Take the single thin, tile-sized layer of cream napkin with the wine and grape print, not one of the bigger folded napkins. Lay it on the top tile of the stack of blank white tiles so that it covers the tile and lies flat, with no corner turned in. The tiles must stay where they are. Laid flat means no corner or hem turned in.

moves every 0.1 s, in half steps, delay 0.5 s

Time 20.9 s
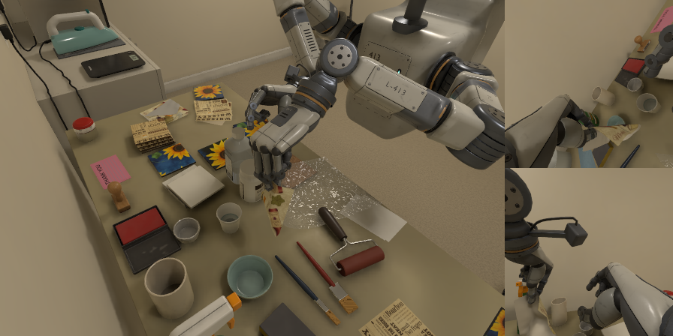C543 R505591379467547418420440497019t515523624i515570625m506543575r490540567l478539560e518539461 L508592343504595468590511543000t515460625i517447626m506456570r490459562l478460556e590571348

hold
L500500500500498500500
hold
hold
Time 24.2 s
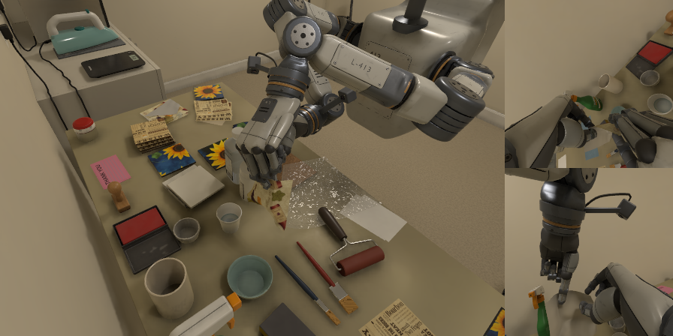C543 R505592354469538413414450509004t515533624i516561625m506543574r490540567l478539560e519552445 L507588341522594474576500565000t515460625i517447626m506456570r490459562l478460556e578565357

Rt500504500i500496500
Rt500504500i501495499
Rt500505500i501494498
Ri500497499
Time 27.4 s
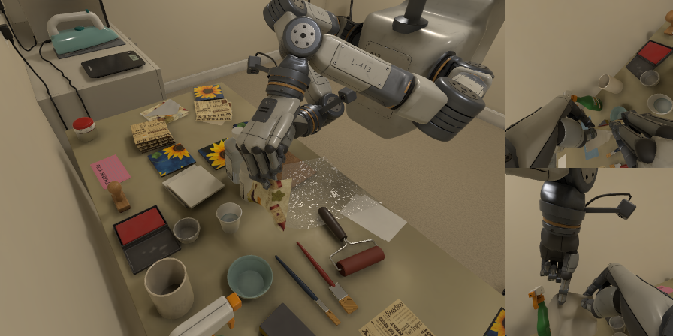C543 R505592354469538413414450509000t514539625i517551625m506543569r490541562l479540556e519552445 L507588341522594474576500565000t515459625i517447626m506456570r490459562l478460556e578565357

Ll501501501
hold
hold
hold
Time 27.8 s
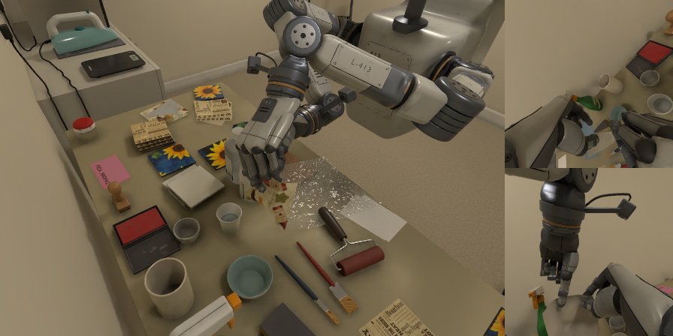C543 R505592354469538413414450509000t514539625i517551625m506543569r490541562l479540556e519552445 L507588341522594474576500565011t515471625i515434626m506456574r490460565l478460558e578565357

hold
hold
hold
L505488494503502503500
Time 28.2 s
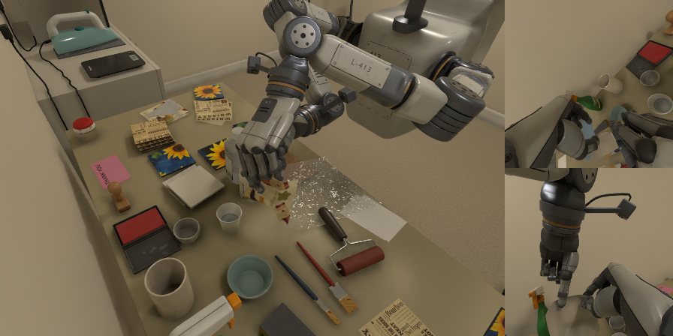C543 R505592354469538413414450509000t514539625i517551625m506543569r490541562l479540556e519552445 L507588341522594474576500565014t515474624i515433626m506456574r490460566l479461560e578565357

L512464484510506510500
R497500500501498499500 L530450468519508515500
R489498503504494496500 L556452454523508519500
R479496505508490494500 L574464446523508519500
R472496507515486492500 L588478443523506516500
R471496508518484492500e473494549 L584490447520504513500e586516466
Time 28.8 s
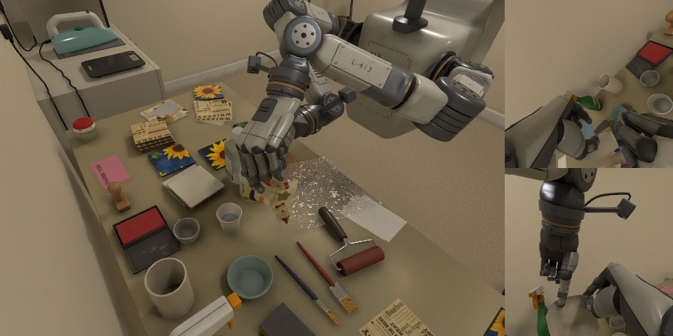C543 R505592354469538413414450509000t514539625i517551625m506543569r490541562l479540556e519552445 L507587340521594475576500565014t515474624i515433626m506456574r490460566l479461560e579564356

R468496508518484492500e471500552 L571494456517504511500
R466496507517482494500 L553494467512504508500
R468494505517480497500 L536496479509502505500
R468496508518480501500 L524498486
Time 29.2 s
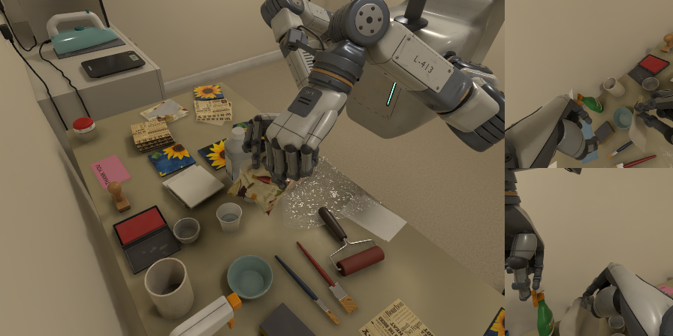C543 R503592354473541413412452504000t513539625i517551625m506543569r490541562l479540556e517551448 L517578332507599489580501560014t515474624i515433626m506456574r490460566l479461560e592565348

R466496510517480505500e487500534
R465496508513480509500e481514535 L501500499
R466498510512480511500e483518530
R468496508510480512500e484518526
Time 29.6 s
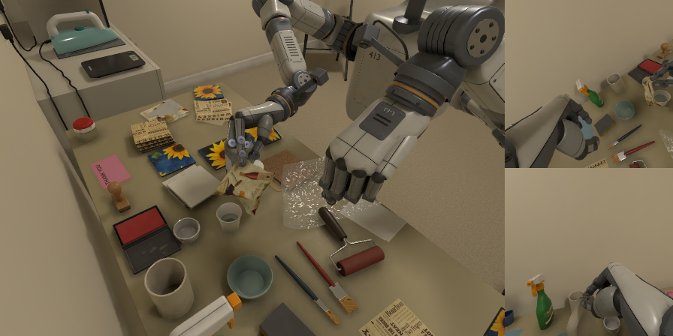C543 R497592356487554417410458487000t513539625i517551625m506543569r490541562l479540556e512549459 L533576323498600501582501557014t515474624i515433626m506456574r490460566l479461560e608568343

R466496507508480515500e484520523
R468498508505480518500e484524520
R471500508503480517500e484528520
R469498507501480517500e484532518
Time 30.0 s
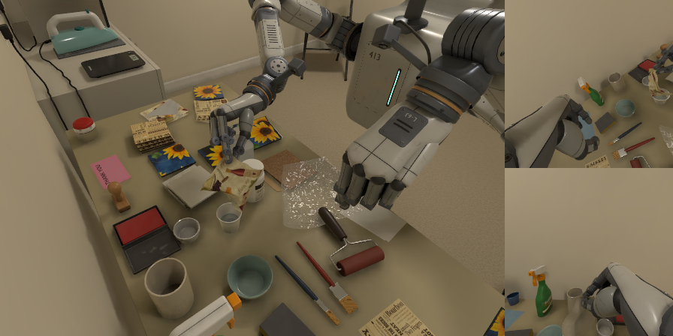C543 R489591358497564423415458468000t513539625i517551625m506543569r490541562l479540556e509549466 L536576321497600504582500557014t515474624i515433626m506456574r490460566l479461560e610568342

R468500508502480518500e485532516
R469502510501482517500
R468504511498482517500
R468510511498482520500
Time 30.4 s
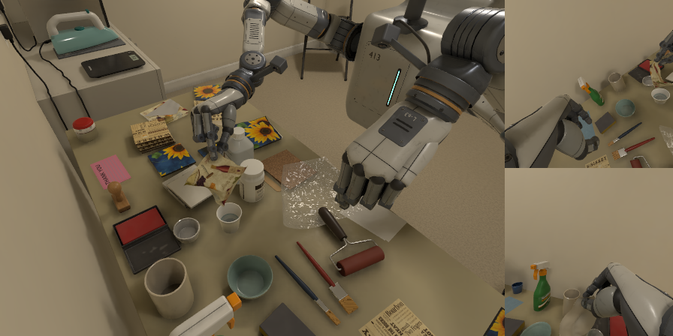C543 R483591359501569428427451453000t513539625i517551625m506543569r490541562l479540556e506553471 L536576321497600504582500557014t515474624i515433626m506456574r490460566l479461560e610568342

R469514512496484519500
R471522514496484519500
R468532517496486519500
R471538517495488517500
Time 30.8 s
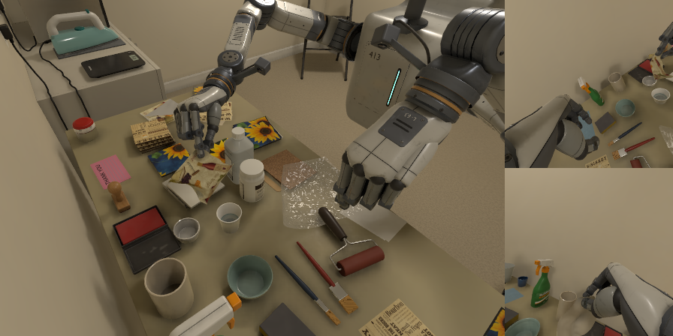C543 R476591361502570429441443442000t513539625i517551625m506543569r490541562l479540556e503560475 L536576321497600504582500557014t515474624i515433626m506456574r490460566l479461560e610568342

R477536516495492514500
R482530513496494510500
R488520508497496506500e500514497 Le500498500
R493512504499496504500
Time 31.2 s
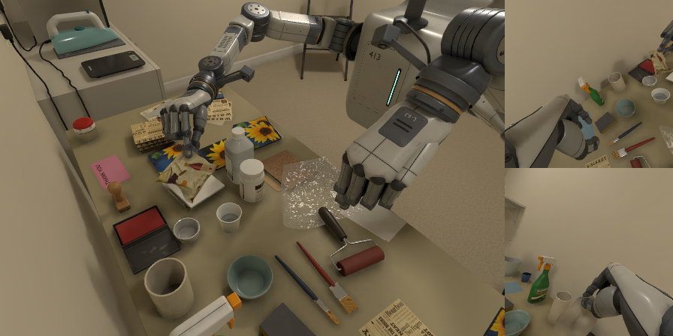C543 R469594364502569428458435437000t513539625i517551625m506543569r490541562l479540556e500569477 L536576321497600504582500557014t515474624i515433626m506456574r490460566l479461560e610568342

R499504501
hold
hold
R500500500
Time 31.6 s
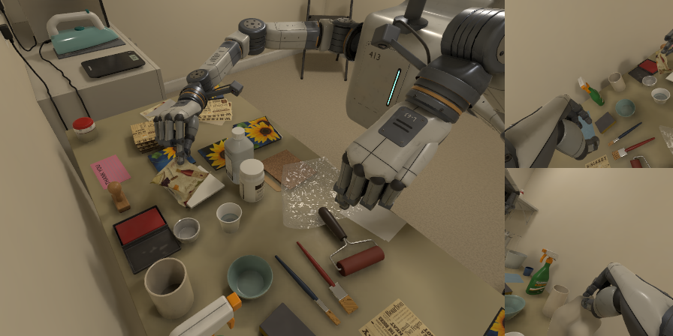C543 R464601367500567426470429436000t513539625i517551625m506543569r490541562l479540556e499579478 L536576321497600504582500557014t515474624i515433626m506456574r490460566l479461560e610568342

hold
R500508500
R501522501501502501500
R504534507503504503500e499512510
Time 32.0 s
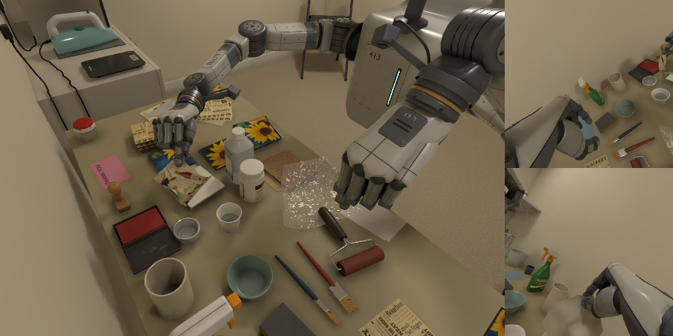C543 R463603367500566425472428436000t513539625i517551625m506543569r490541562l479540556e499580477 L536576321497600504582500557014t515474624i515433626m506456574r490460566l479461560e610568342

R508540518507508504500e498508523
R512536528514510505500
R516526539519510506500
R513520545520510505500
R510522545519508504500
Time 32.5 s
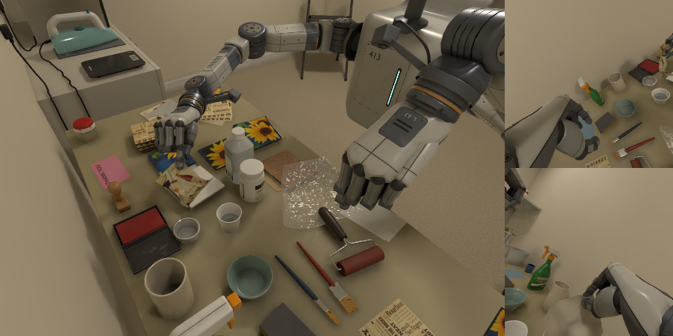C543 R463606368499567426472428436000t513539625i517551625m506543569r490541562l479540556e499581477 L536576321497600504582500557014t515474624i515433626m506456574r490460566l479461560e610568342

R507522539517504502500
R505518532514502499500
R505512521508500500500
R503506508506500500500
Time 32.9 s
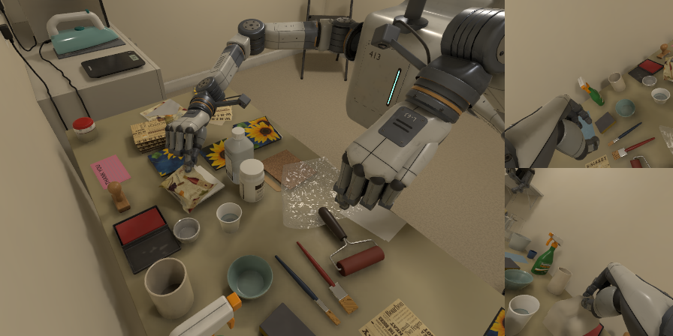C543 R466613375491574434470434431000t513539625i517551625m506543569r490541562l479540556e499581484 L536576321497600504582500557014t515474624i515433626m506456574r490460566l479461560e610568342

hold
R500500500500500500500
R500500500
hold
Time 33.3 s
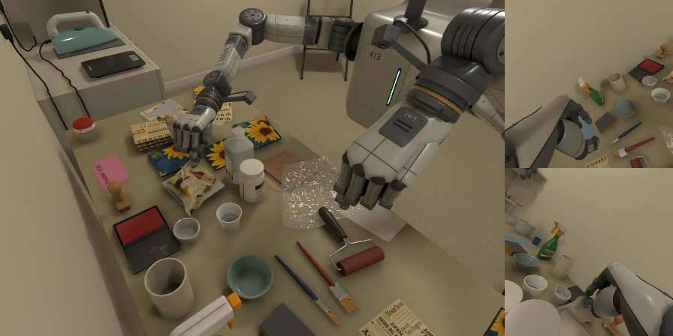C543 R467618383488581443468442425000t513539625i517551626m506543569r490541562l479540556e499576491 L536576321497600504582500557014t515474624i515433626m506456574r490460566l479461560e610568342

hold
hold
hold
R510502495500502500500
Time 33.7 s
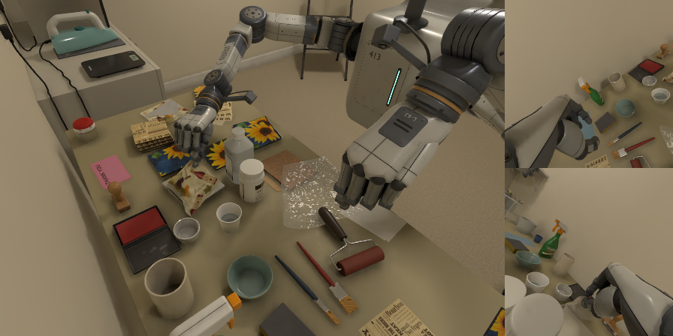C543 R467618384488582444468443424000t513539625i517551626m506543569r490541562l479540556e500574491 L536576321497600504582500557014t515474624i515433626m506456574r490460566l479461560e610568342

R521502489501502499500
R526506489508502494500
R525510491515500490500
R518514492522498488500
R507512496525498488500
R501508499522498491500
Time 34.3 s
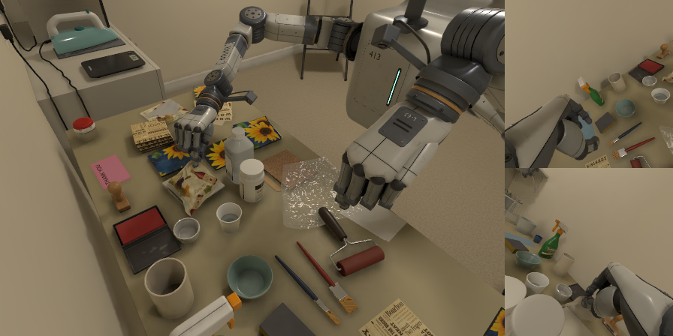C543 R468618384487582444468443424000t513539625i517551626m506543569r490541562l479540556e500575492 L536576321497600504582500557014t515474624i515433626m506456574r490460566l479461560e610568342

R499506501518498492500
R499506504511500497500e515474473
hold
hold
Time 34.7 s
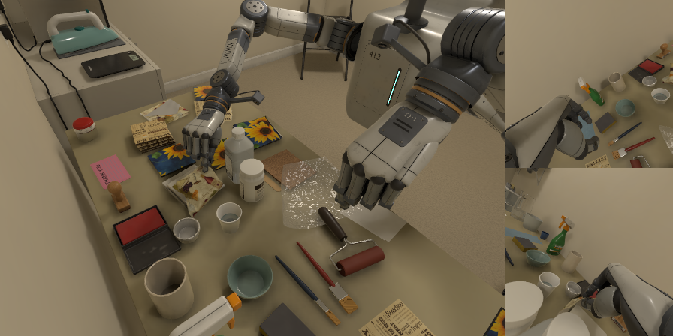C543 R473621382493588453465454419000t513539625i517551626m506543569r490541562l479540556e500566485 L536576321497600503582500557014t515474624i515433626m506456574r490460566l479461560e610568342

L500500500
R500502500
R495510509494494500500
R489520517490488502500
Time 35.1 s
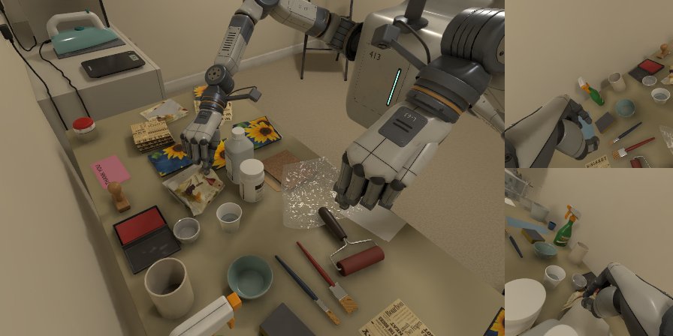C543 R473623383498594465463467413000t513539625i517551626m506543569r490541562l479540556e505553474 L536576321497600504582500557014t515474624i515433626m506456574r490460566l479461560e610568342

R484528523486484503500
R483530528483482503500
R479530532485480505500
R479526535487480502500
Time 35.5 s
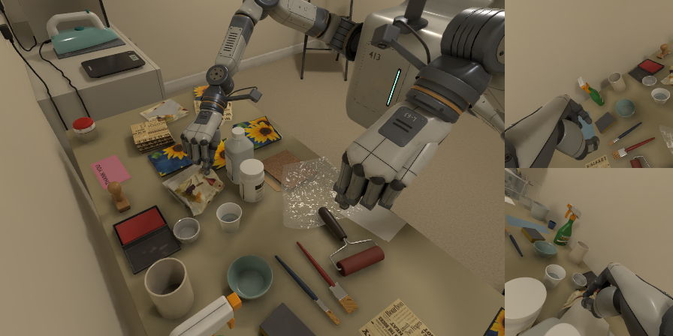C543 R473623383498594465464467413000t513539625i517551626m506543569r490541562l479540556e505553475 L536576321497600504582500557014t515474624i515433626m506456574r490460566l479461560e610568342

R480524533490480502500
R481520535492480500500
R482516537496480502500
R483512539499482501500
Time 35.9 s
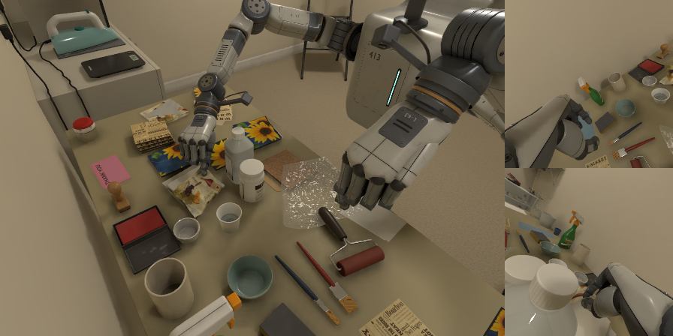C543 R470629388501589455475457413000t513539625i517551626m506543569r490541562l479540556e501565483 L536576321497600504582500557014t515474624i515433626m506456574r490460566l479461560e610568342

R488510533503484500500
R492508526504488501500
R496504519503492503500
R498502514501494501500
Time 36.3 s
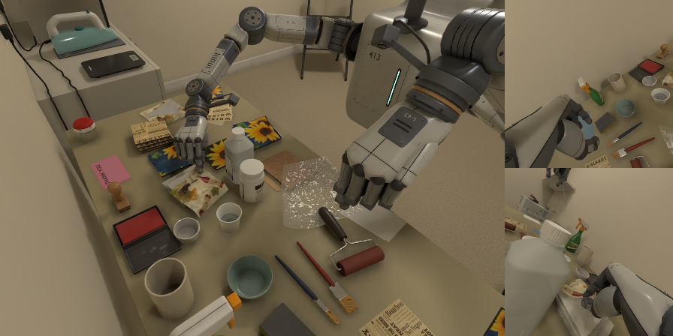C543 R466633395508586449489450414000t513539625i517551626m506543569r490541562l479540556e499574486 L536576321497600504582500557014t515474624i515433626m506456574r490460566l479461560e610568342

hold
R499500501
hold
hold
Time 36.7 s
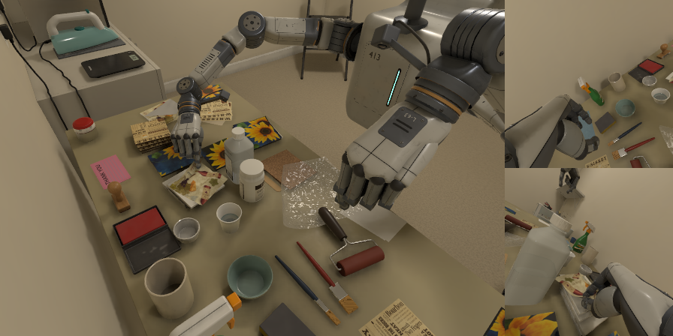C543 R463635402512587452499452413000t513539625i517551626m506543569r490541562l479540556e499576485 L536576321497600504582500557014t515474624i515433626m506456574r490460566l479461560e610568342

R500498500
R500494500t502502499i500499500m500500501r500500501l500499501
Rt502495500i499507501m500500503r500500502l500500502
Rt502490500i498514501m500500505l500500502
Rt501490500i498515500r500500502l500500502
R497496500r500500502
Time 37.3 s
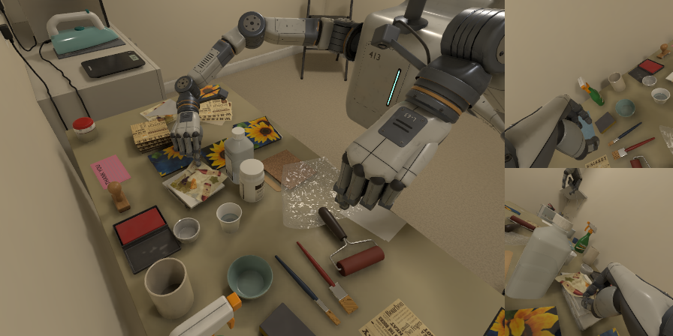C543 R463635403512587452501452412000t513539625i517551626m506543569r490541562l479540556e499577485 L536576321497600504582500557014t515474624i515433626m506456574r490460566l479461560e610568342

R492478506503500497500i500503499
R489462506504498493500r500499501l501500501
R501460482505498488500r500499501
R514470453508498486500
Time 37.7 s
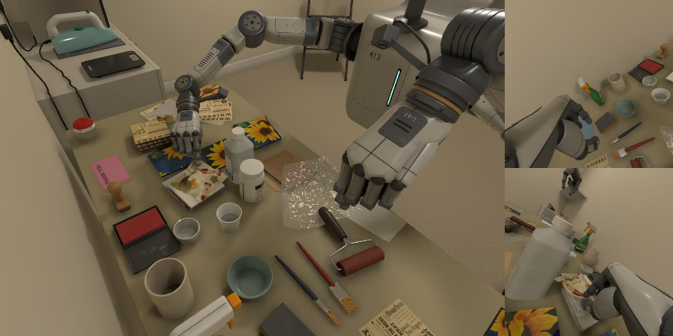C543 R463635403512587452501452412000t515535624i516557627m506543572r490541563l478540557e499576486 L536576321497600504582500557014t515474624i515433626m506456574r490460566l479461560e610568342

R526482434508500486500l500499501
R527496432505500488500
R525502441504500490500
R520504455503500491500
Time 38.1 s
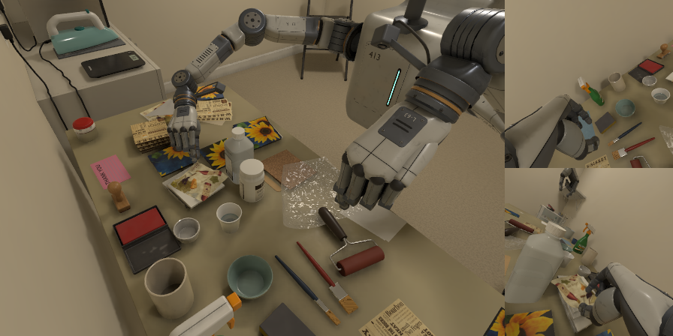C543 R462630404515587454500453412011t515529624i515565626m506544575r490541565l478540559e499574485 L536576321497600504582500557014t515474624i515433626m506456574r490460566l479461560e610568342

R512502476
hold
hold
hold
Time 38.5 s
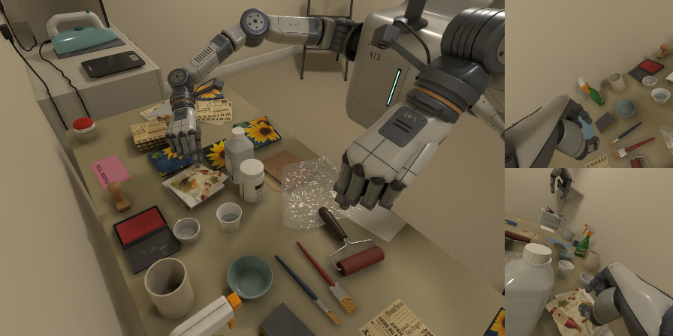C543 R466626392524588458496458409011t515529624i515565626m506544575r490540566l479539560e500572474 L536576321497600503582500557014t515474624i515433626m506456574r490460566l479461560e610568342

R498522490
R499540483
R502538486
R500522494
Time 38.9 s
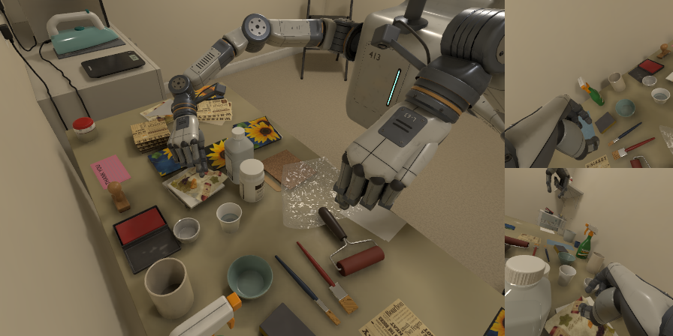C543 R469627386527587460494459409011t515529624i515565626m506544575r490540566l479539560e501573469 L536576321497600503582500557014t515474624i515433626m506456574r490460566l479461560e610568342

R497516500
R499514501
R500508500
hold
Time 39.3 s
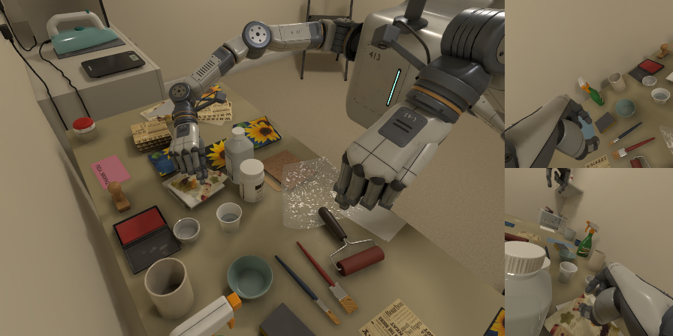C543 R469632384527587460494459409011t515529624i515565626m506544575r490540566l479539560e501577467 L536576321497600504582500557014t515474624i515433626m506456574r490460566l479461560e610568342

hold
hold
R497500497500506500500
R494502495500510500500
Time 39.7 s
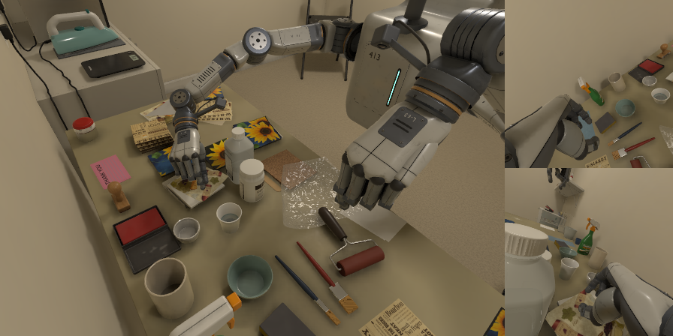C543 R469635384527587459494459409011t515529624i515565626m506544575r490540566l479539560e502581465 L536576321497600504582500557014t515474624i515433626m506456574r490460566l479461560e610568342

R490500493500514500500
R488500492500518500500
R490500490500518500500
R491500492500518500500
R490500493500516500500
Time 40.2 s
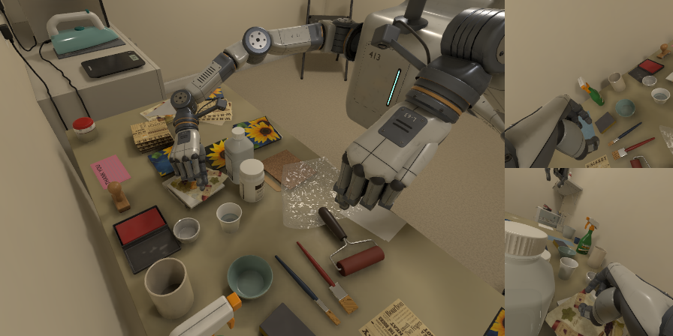C543 R469636383526587459492459409011t515529624i515565626m506544575r490540566l479539560e501580465 L536576321497600504582500557014t515474624i515433626m506456574r490460566l479461560e610568342

R491500495500512500500
R496500496500508500500
hold
hold
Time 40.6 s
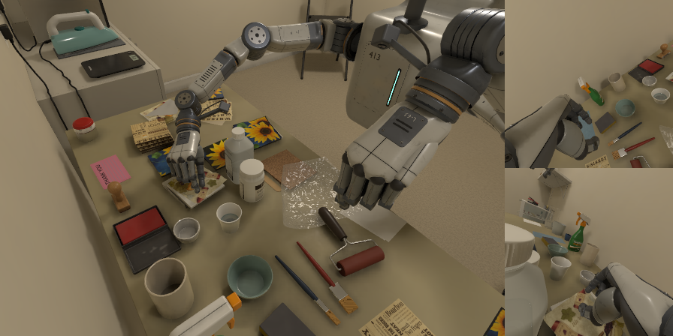C543 R467636381521587456481459411011t515529624i515565626m506544575r490540566l479539560e501578467 L536576321497600504582500557014t515474624i515433626m506456574r490460566l479461560e610568342

R500500497
R498498496
R500492497
R500484500
